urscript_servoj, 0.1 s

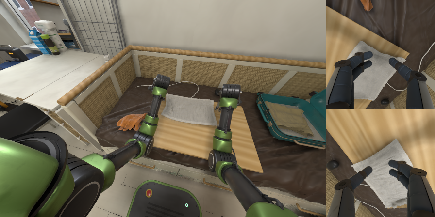R joints -2 34 100 -18 -85 -161, 703 -237 170, 19 -4 -98, -90 38 -19, 37, tips 0 -27 146, 12 26 147, -12 27 146. L joints -9 35 99 -23 -87 -155, 701 182 170, 19 4 -98, 89 40 19, 37, tips 0 28 146, 12 -26 147, -12 -27 147. Torso joints 237. Base. Head 14 48. Camera 111 19 719, 65 16 -74, 24 -97 0
servoj([-0.0405, 0.5959, 1.7404, -0.3145, -1.4913, -2.8068]) # right
rq_move(181) # right
set_thumb([0.000, -0.027, 0.146]) # right
set_index([0.012, 0.026, 0.147]) # right
set_middle([-0.012, 0.027, 0.146]) # right
servoj([-0.1488, 0.6035, 1.7267, -0.4098, -1.5163, -2.7127]) # left
rq_move(180) # left
set_thumb([0.000, 0.028, 0.146]) # left
set_index([0.012, -0.026, 0.147]) # left
set_middle([-0.012, -0.027, 0.147]) # left
set_torso([0.237])
set_base([0.000, 0.000, 0.0000])
set_head([0.2432, 0.8364])

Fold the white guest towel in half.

servoj([-0.0389, 0.5676, 1.8011, -0.3097, -1.5880, -2.8225]) # right
set_thumb([0.000, -0.028, 0.146]) # right
set_middle([-0.012, 0.027, 0.147]) # right
servoj([-0.1715, 0.5883, 1.7637, -0.4163, -1.6089, -2.7123]) # left
set_thumb([0.000, 0.027, 0.146]) # left
set_index([0.012, -0.025, 0.147]) # left
set_base([0.000, 0.000, 0.0001])
set_head([0.2408, 0.8366])
